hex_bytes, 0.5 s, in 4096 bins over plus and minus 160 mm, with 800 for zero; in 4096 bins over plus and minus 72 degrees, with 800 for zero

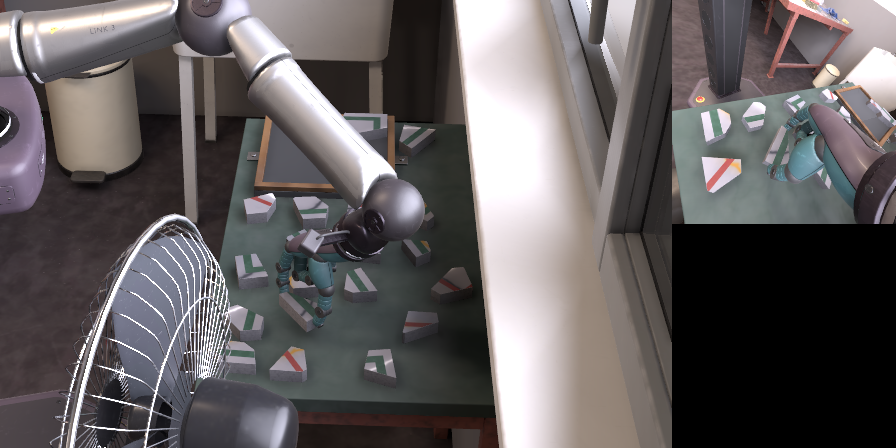R -38 1009 1155, -16 98 -11, -63 -1 78, 40, tips 15 9 124, 15 85 125, 6 44 64, -9 41 57, -22 41 52. Base. Camera 1052, 1 60 80, 100 -1 0

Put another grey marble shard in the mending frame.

56FB6468C783804A65BBF80080080080080080080080D7ED7F88207ED7FD80C7F8800800800
